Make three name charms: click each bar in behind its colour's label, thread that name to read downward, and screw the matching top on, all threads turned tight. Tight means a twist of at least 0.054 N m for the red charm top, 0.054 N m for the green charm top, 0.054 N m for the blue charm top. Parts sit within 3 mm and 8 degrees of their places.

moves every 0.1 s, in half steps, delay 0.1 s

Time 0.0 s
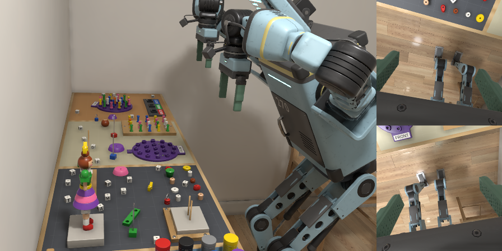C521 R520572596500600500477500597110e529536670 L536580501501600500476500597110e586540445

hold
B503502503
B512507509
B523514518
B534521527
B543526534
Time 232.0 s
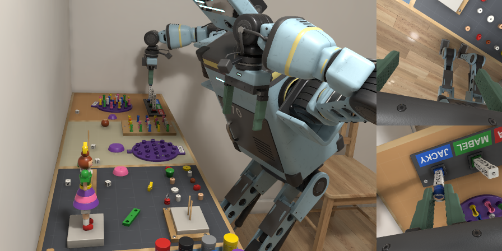C521 R465623701501600499513499401016e539556686 L539580466501600500450501587110e594545416

hold
hold
R500500500500492500500
R500500500500454500500
R500500500500414500500
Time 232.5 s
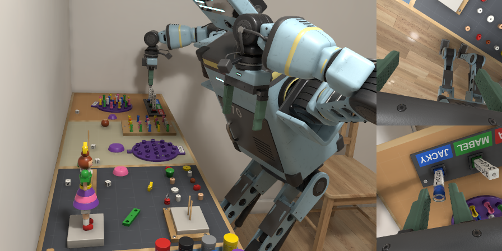C521 R465623701500600499520499402028e539557686 L539580466501600500450501587110e594545416

R500500500500394500500e503516502
R500500500499390502500
R500500500500390500500
R502500501500390500500e502512501
R500500500500390500500
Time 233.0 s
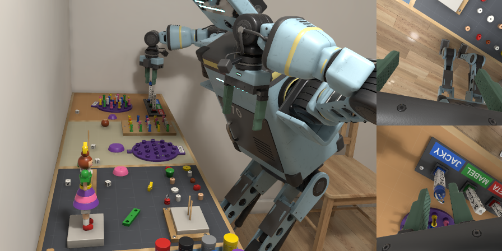C521 R465623701500600500593500462028e540560686 L539580466501600500450501587110e594545416

R499500502500388500500e502512501
R500498500500390500500
R500500500500392500500e502510501
R500500500500390500500
R500500500500390500500e499512502
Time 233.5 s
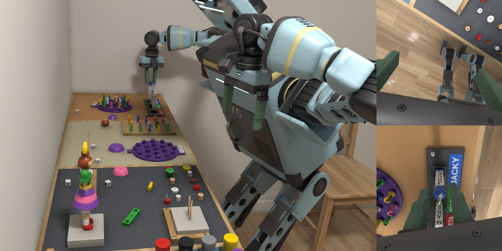C521 R465623702500600499586500552028e540562687 L539580466501600500450501587110e594545416

R500500500500390500500
R500500500500390500500
R500500500500390500500e499510502
R500500500500388500500
R499500502500390500500
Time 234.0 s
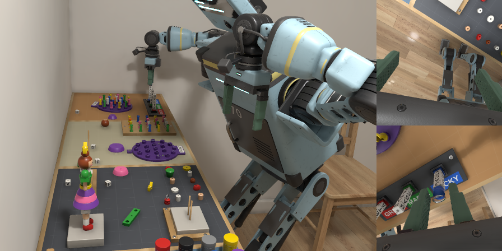C521 R465623701500600499489501599028e540565687 L539580466501600500450501587110e594545416

R500500500500390500500e500506500
R500500500500390500500
R500500500500390500500e499512502
R500500500500390500500
R500500500500390500500
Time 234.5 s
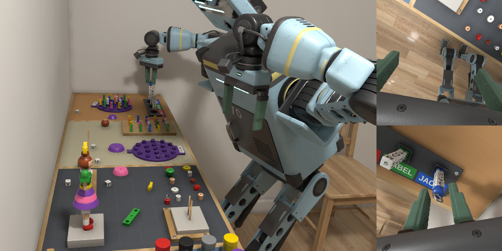C521 R465623701500600499409501541028e540567687 L539579466501600500450501587110e594545416

R500500500500390500500e500506500
R500500500502390501500
R500500500502390501500
R500500500500390500500e500504500
R500500500498390499500
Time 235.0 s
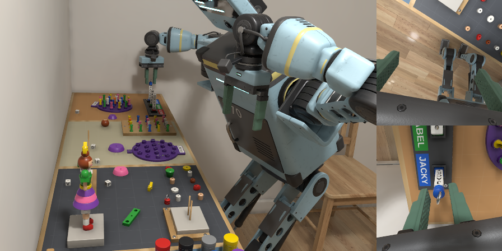C521 R465623702500600500418500443028e540568687 L539580466501600500450501587110e594545416

R500500500500398500500e499510502
R500500500500436500500
R500500500500478500500
R500500500500496500500
R500500500500500500483
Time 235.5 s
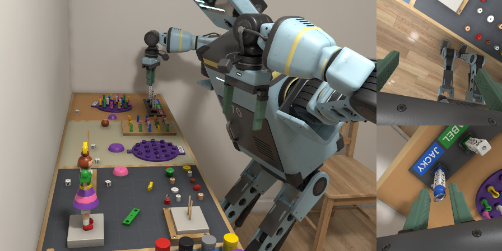C521 R465623702501600499464500407028e540569687 L539580466501600500450501587110e594544416

R500500500
hold
hold
R500500500500508500500
R500500500500546500500
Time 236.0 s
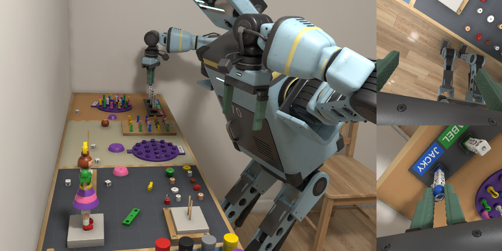C521 R465623701501600499464499407016e540569687 L539580466501600500450501587110e594545416

R500500500500586500500
R500500500500606500500e500500500
R500500500500610500500
R500500500500610500500
R500500500500610500500
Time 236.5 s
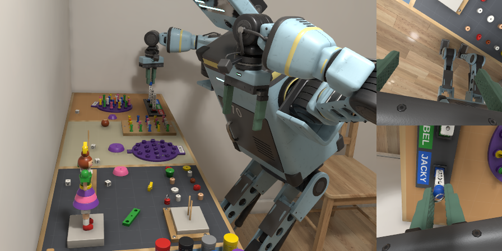C521 R465623702500600499410500456016e540568687 L539580466501600500450501587110e594545416

R498500499500612500500e500500500
R497500500500610500500
R497500500500608500500
R497500500500610500500e501492498
R497500500502610501500
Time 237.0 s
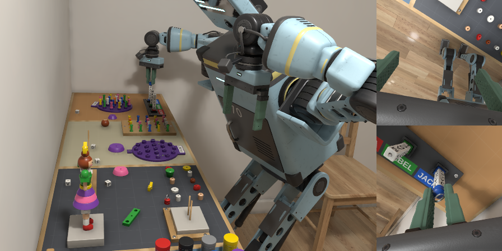C521 R465623702501600499422501563016e540566687 L539580466501600500450501587110e594545416

R497500500500610500500e500500500
R497500500500610500500
R497500500500610500500
R497500500502610501500e498492499
R497500500500610500500
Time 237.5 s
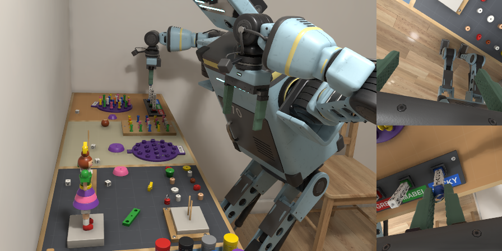C521 R465623701501600499514501599015e540564687 L539580466501600500450501587110e594545416

R499502502500610500500e497498500
R499502502500610500500
R497502500500610500500
R497502500500610500500e498492499
R499502502500610500500
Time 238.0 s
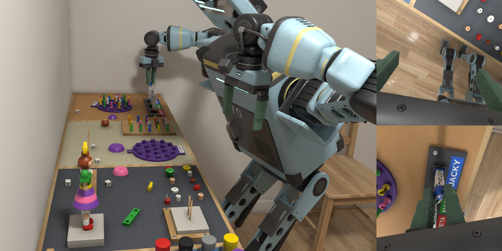C521 R465623701501600499592500539015e540562687 L539580466501600500450501587110e594545416

R499502502500610500500
R497502500500610500500e501490498
R497502500500610500500
R497502500500610500500e498492499
R497502500500610500500
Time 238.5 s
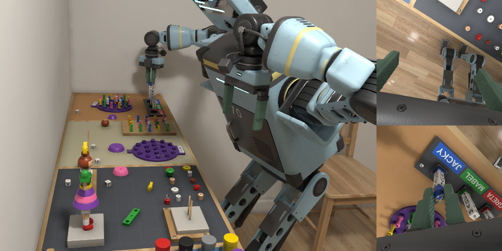C521 R465623701500600499586499449015e539559686 L539580466501600500450501587110e594545416

R497502500501610498500e498492499
R497502500501602498500
R497502500500564500500
hold
hold
